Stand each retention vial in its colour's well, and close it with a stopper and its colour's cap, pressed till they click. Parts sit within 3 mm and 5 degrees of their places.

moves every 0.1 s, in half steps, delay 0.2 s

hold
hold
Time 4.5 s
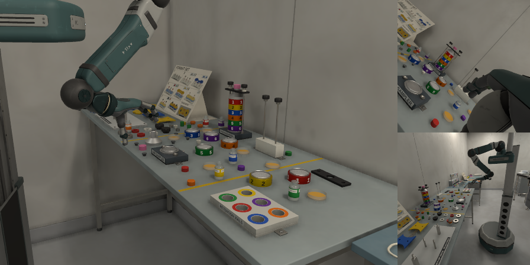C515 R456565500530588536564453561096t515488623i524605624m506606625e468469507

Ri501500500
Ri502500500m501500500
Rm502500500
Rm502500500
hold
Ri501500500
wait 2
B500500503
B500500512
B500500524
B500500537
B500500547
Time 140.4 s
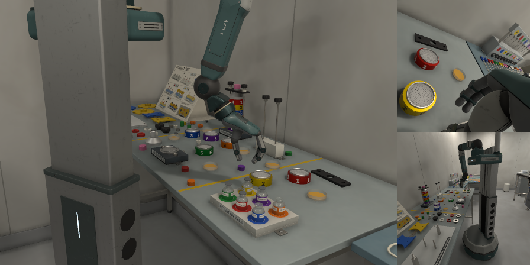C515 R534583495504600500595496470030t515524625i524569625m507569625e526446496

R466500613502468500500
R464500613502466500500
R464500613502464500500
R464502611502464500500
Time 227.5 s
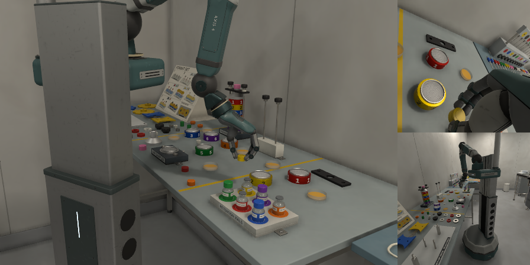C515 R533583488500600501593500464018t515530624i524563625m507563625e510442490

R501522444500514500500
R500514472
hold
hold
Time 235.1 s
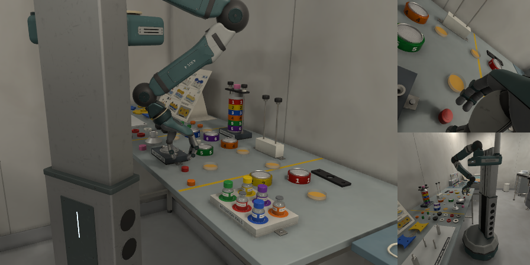C515 R486594525500600500600500508035t515522624i524572626m507572625e525483524

R510522505500498500500t500505499i499497499m500498499
R517544508500496500500t500503500i500497500m500497500
R515550507t500503500i500498500m500499500
R508542503t500506499i500496499m499497499
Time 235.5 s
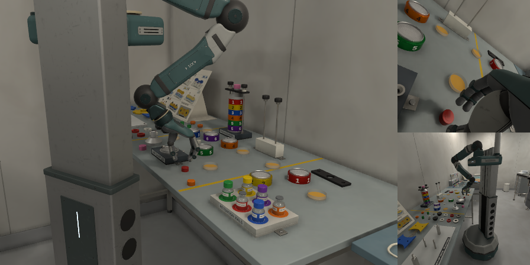C515 R488598525500600500600500509030t515525624i524570625m507570625e524485525

R502524500t500501500i500499500m500499500
Rt500498500
hold
Rt500503500i500495500m500496500
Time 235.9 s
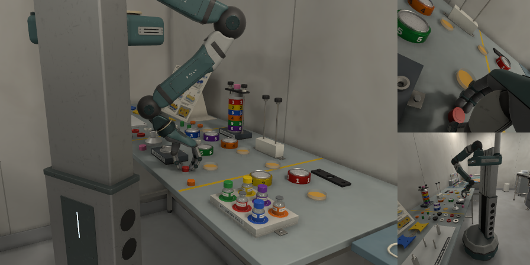C515 R489604526500600500600500510026t515527624i524568625m507569625e523488525

Rt500503500
Rt500503501i500494500m500496501
Rt500503501i500495500m500496501
Rt500499500i500500499m500495500
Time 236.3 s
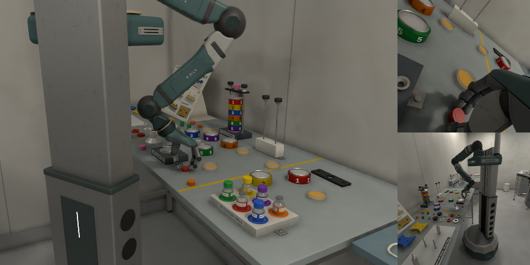C515 R489604526500600500600500510022t515528624i524564626m507565625e523488525

Ri500501500m500494500
Rt500506498i499497499m500498499
Rt501512497i499494499m500498498
Rt500509498i499496499m500500498
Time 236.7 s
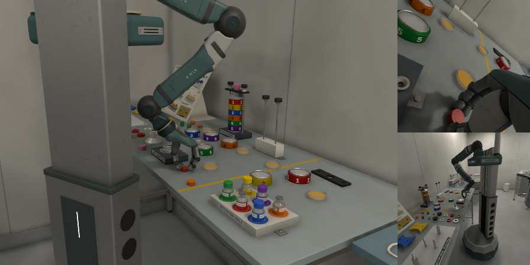C515 R489604526500600500600500510020t515527624i524563625m507561626e523488525

Rt500508499m499498499
Rt501508499i499495499m499497499
Rt501509498m500496499
hold
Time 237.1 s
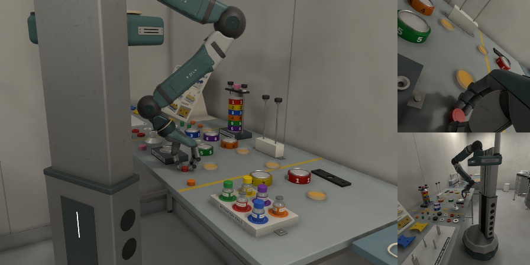C515 R489604526500600500600500510019t515529625i524562626m506563625e523488525

R500496500
R500472500
R502444498
R511418489500508500500
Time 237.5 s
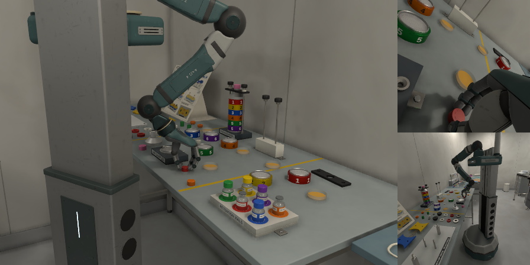C515 R489602526500600500600500510018t515529624i524562626m507563625e524487525

R522410474500516500500t501509498i499494498
R540426453500526500500t501510498i499493498m499495498
R554452434500534500500t501511497
R563476421500538500500t501510497i499494498m500496498
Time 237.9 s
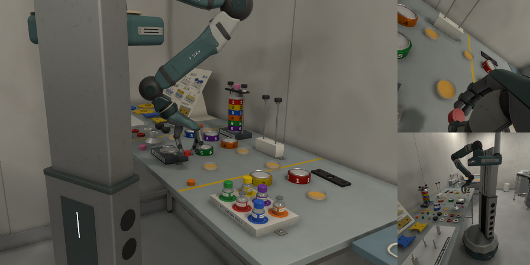C515 R494586521500600500600500499018t515530624i524562626m506562625e528470517

R568490414500536500500t501508498i499495498m500497499
R568498410500534500500
R564498405500532500500t501510498i499494499
R559498401500530500500m500496499
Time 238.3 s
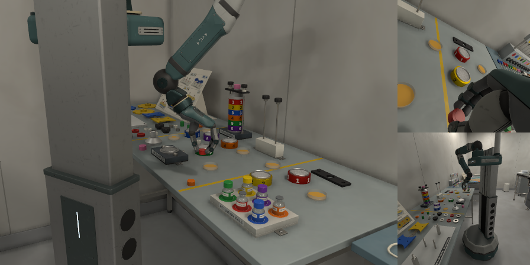C515 R507582504500600500596500474018t515529624i524562625m506562625e526456495

R553500396498528500500t502512497i499493498m500495498
R547500394498526500500
R539498393498526500500
R532498390500524500500
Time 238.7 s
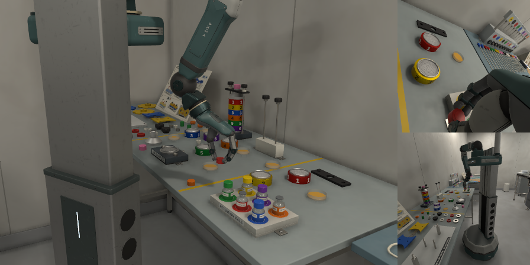C515 R519583484500600500589500455018t515529625i524562626m506562625e519447479

R528500388500524500500
R525504392498522500500
R521508399498518500500
R515516425498514500500
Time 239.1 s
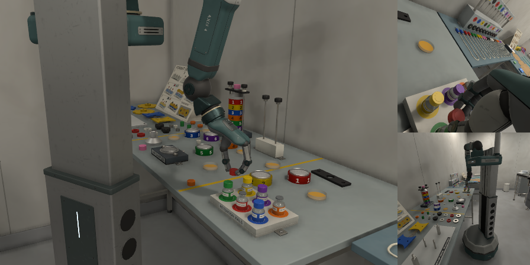C515 R525583462500600500580500440018t515529625i524562626m506562625e511443468

R508520453
R502514478500504500500
Rt501508498i499494498m500498499
R500500498
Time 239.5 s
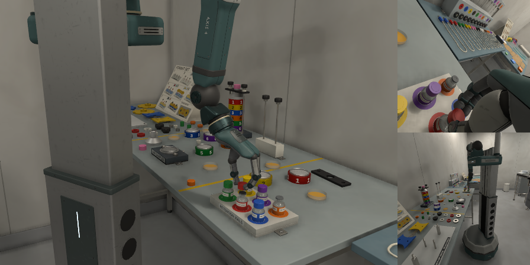C515 R528586451500600500576500435018t515529625i524562626m506562625e508445463

hold
hold
R500508500
R500516502
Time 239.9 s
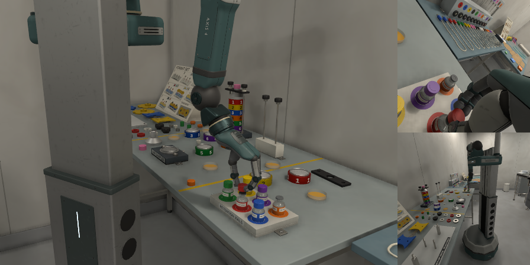C515 R528586450500600500576500435018t515529625i524562625m506563625e508445463

R500520502
R500518500t501506499i499496499
R500512500t500502500i500499500m500499500
Rt500499500i500501500m500501500
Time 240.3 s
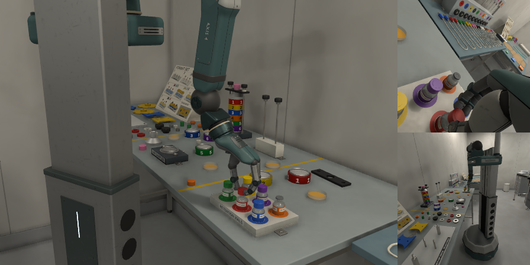C515 R528589451500600500576500435018t515529625i524562625m506563625e508448462

Rt500497500i500503500m500504500
Rt500495500i500505500m500505500
Ri500507500m500505500
Rt500499500i500504500
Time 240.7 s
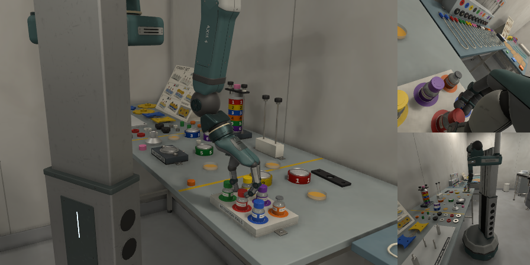C515 R528590451500600500576500435023t515526625i524564626m506565625e508449462

hold
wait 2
R502482498
R505466494
R518472483
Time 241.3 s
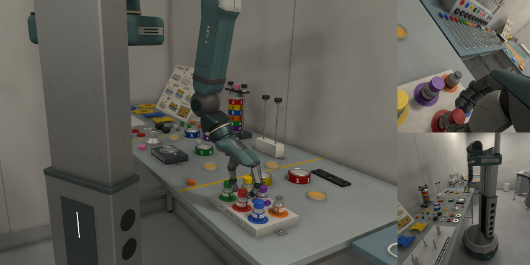C515 R528590451500600500576500435030t515524625i524569626m506569625e508450462

R526494476
R520516482
R509526491
R500528498
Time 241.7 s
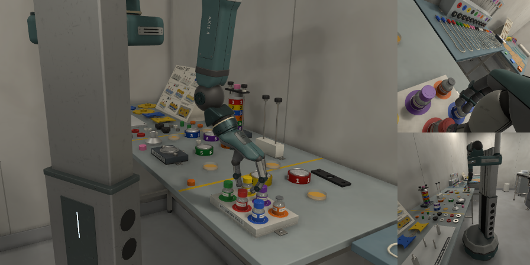C515 R532586447500600500576500435030t515524625i524569626m506569625e508446463

R498532500
R498534500t500502500
R500534500t500502500
hold
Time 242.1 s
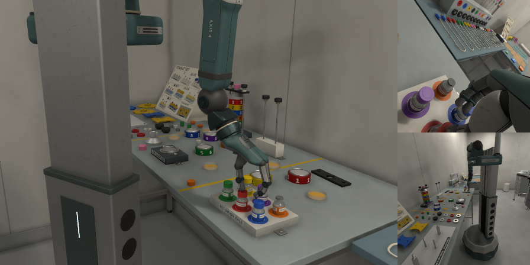C515 R532588447499600501576501435030t515524624i524569626m506569625e508447462

hold
R496508502t502503501
R491486507t502499501i500503500m500503500
R473474532494498495500
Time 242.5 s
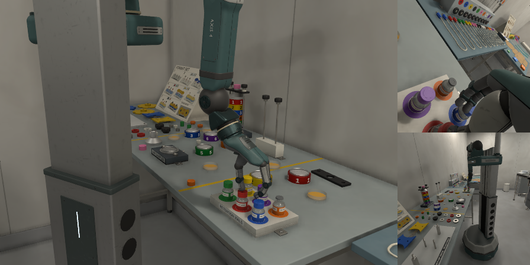C515 R532588447498600502576503435030t514524624i524569626m506569625e508446463

R448470564496496496500t500496500
R435480583498494498500
R437492583500492500500
R439500583500492500500
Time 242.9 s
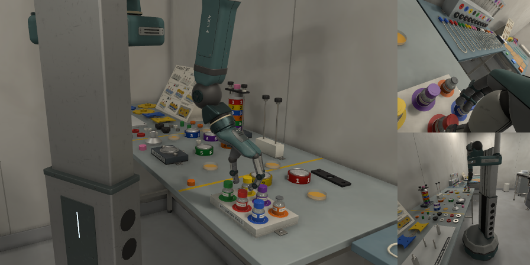C515 R525583455500600500577500436035t516522625i524572626m506572625e509443465

R437500583500490500500
R434500587500490500500
R436502585500488500500
R438504585500488500500
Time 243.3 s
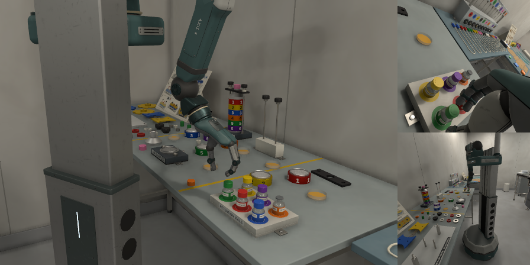C515 R514583470500600500580500440036t515521624i524572626m506572625e511447467

R439508583502486500500
R441524579500484500500
R446540572500482500500
R464550549500488500500
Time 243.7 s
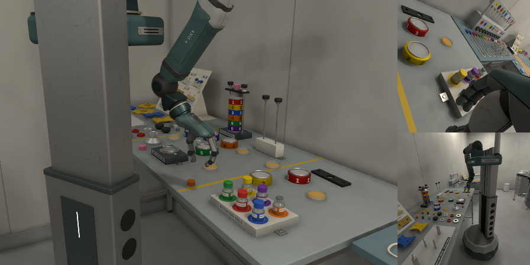C515 R499584489500600500586500449036t515521624i524572626m506572625e518462475

R482550525502494500500
R495532508
R498512502
hold
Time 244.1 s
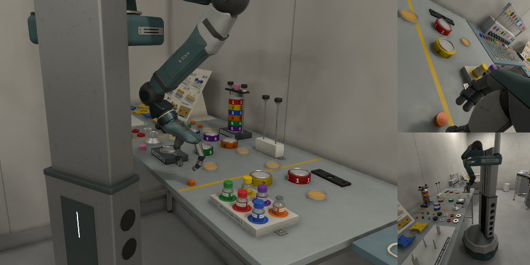C515 R492592498500600500590500456036t515521624i524572626m506572625e519475480

hold
R510524499500498500500t500501500i500499500
R518546498500496500500t500506499i499497499m500498499
R516552499t500503500i500497500m500497500
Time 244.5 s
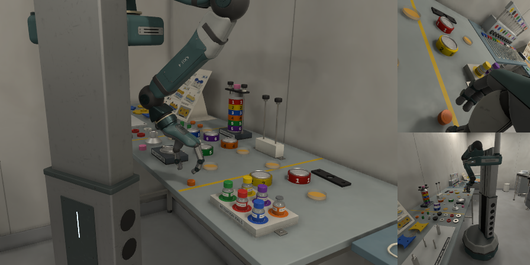C515 R492594498500600500590500456036t515521624i524572626m506572625e518476481

R508540501500498500500t500504500i500498500m500498500
R502524500t500506499i500497500m500497500
Rt500499500i500499500m500499500
hold
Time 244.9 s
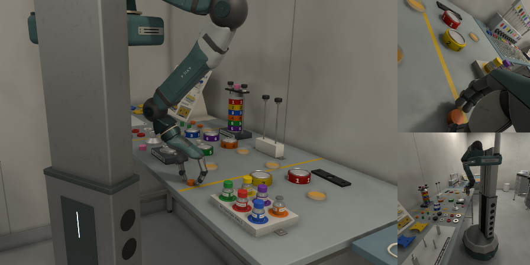C515 R495604498500600500591500458028t515526624i524569625m506570625e518482483

Rt500502500i500495500m500496500
Rt500503500
Rt500504500i500495500m500496500
Rt500503500i500495500m500496500
Rt500498500i500499500m500495500
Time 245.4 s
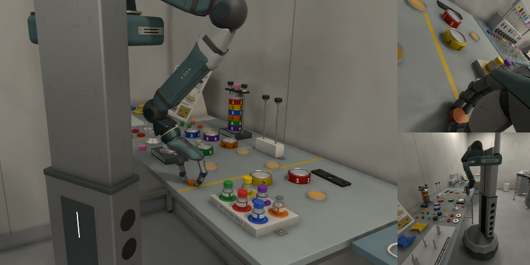C515 R495604498500600500591500458021t515528624i524564625m506565625e518483483

Rt500501500i500499500m500500499
Rt500507499i499498499m500500499
Rt501511498i499496499m500499499
Rm500497499
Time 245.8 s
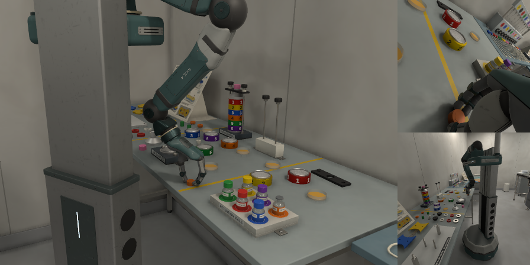C515 R495604498500600500591500458021t515527624i524562626m506563625e518483483

Ri499494498m500495499
Ri499493498
Rt500509498
hold
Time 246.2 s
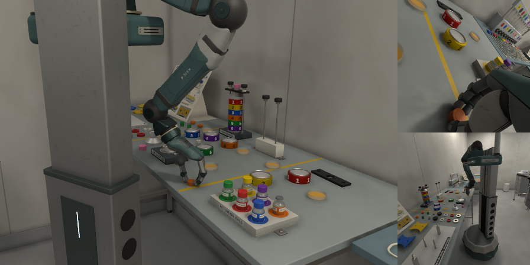C515 R495604498500600500591500458018t515530624i524563626m506564625e518483483

R500496500t501510497
R500472500
R502442498t501511497
R513418487500502500500
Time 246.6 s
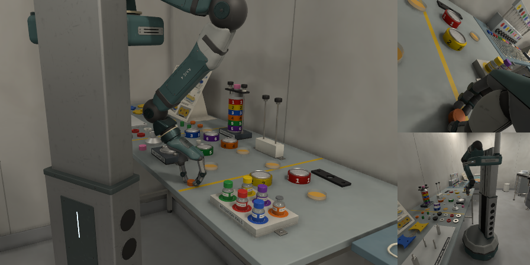C515 R495603498500600500591500458018t515529624i524562625m506563625e518481483

R526410474500506500500
R546426454500510500500
R564452437500512500500
R577476424500512500500
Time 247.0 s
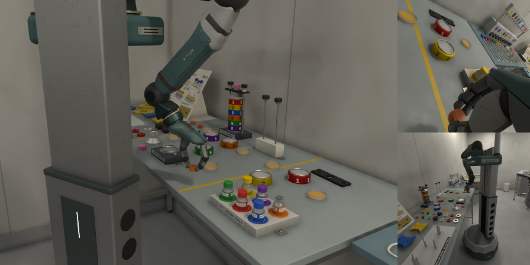C515 R498589495500600500590500456018t515530624i524562626m506563625e520467480

R581490421500512500500
R581498419500510500500
R581500419500508500500
R581500419500506500500
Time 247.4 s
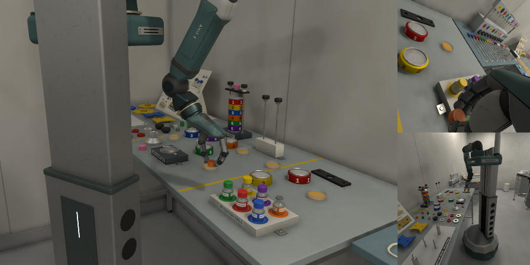C515 R514583479500600500585500448018t515530624i524562626m506563625e515447473

R579498419500506500500
R579498421500506500500
R579500421500506500500
R577504422
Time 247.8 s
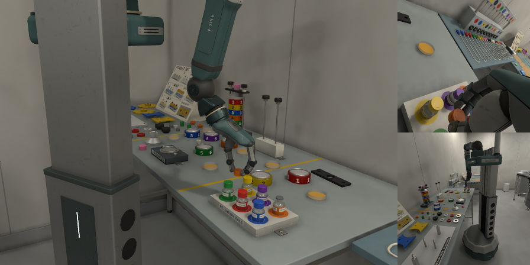C515 R531583463500600500583501444018t515530624i524562626m506563625e512442470

R573508426498504498500
R553516444
R533520465
R515514485500500500500
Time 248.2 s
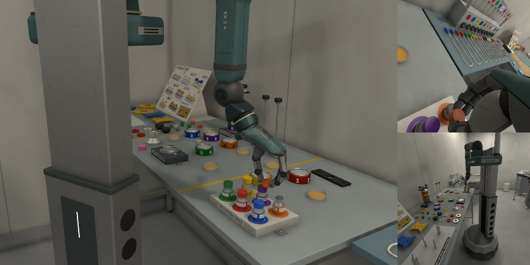C515 R545583449500600500581500441018t515530624i524562626m506563625e512443468

hold
hold
hold
R500508500
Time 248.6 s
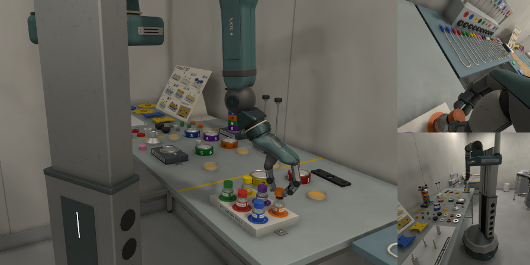C515 R549586444500600500580500441018t515530624i524562626m506563625e512447467

R500516502
R500520502
R500518502t501508498i499496499
R500510500t500503500i500499500m500499500
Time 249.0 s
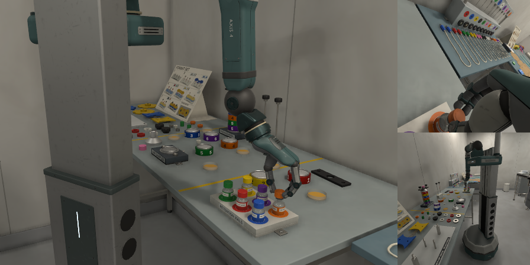C515 R549588444500600500581500441018t515530624i524562626m506563625e512448467

Rt500499500i500501500m500501500
Rt500497500i500503500m500503500
Rt500495500i500505500m500505500
Rt500496500
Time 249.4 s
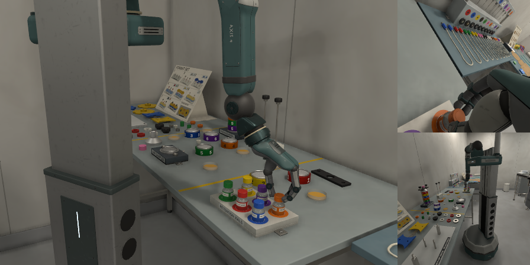C515 R549590444500600500581500441021t515528625i524563626m507564625e512451467

Rt500499500i500504500
R500500500
hold
hold
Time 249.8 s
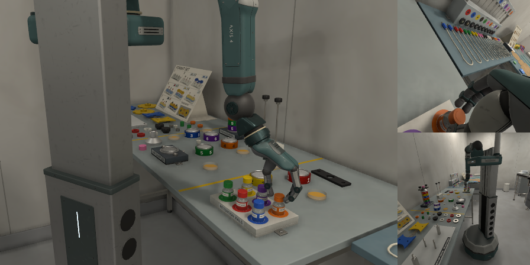C515 R549590444500600500581500441029t515525624i524569626m507569626e512451467

R500482498
R505466494
R517472485
R526494478
R522514482
